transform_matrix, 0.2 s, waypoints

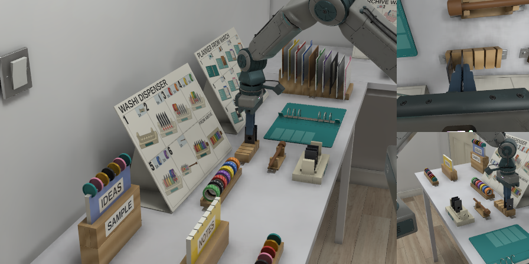R 558 -228 850, 0 0 -100, 18 98 0, 2. Camera 428 1382 1515, 16 -91 -38, -98 -17 -1
matrix: -0.983 0.184 0.001 0.558 0.184 0.983 0.002 -0.228 -0.001 0.002 -1.000 0.850; gripper: 0.002

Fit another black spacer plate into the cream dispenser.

matrix: -0.983 0.184 0.002 0.558 0.184 0.983 0.001 -0.228 -0.002 0.002 -1.000 0.864; gripper: 0.000
